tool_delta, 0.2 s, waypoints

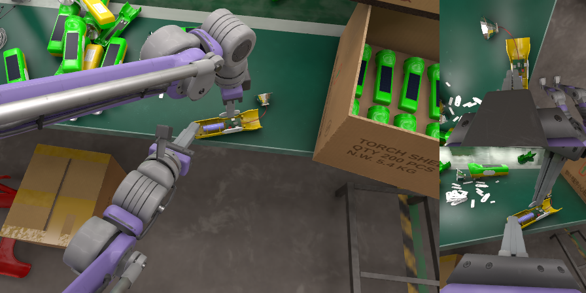R -47 635 325, 32 50 80, 93 0 -37, 0. L 37 626 366, 7 100 1, 18 0 -98, 1. Camera 677, 2 91 40, 100 -2 0

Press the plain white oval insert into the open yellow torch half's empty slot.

R500500500 L501500500500500500499
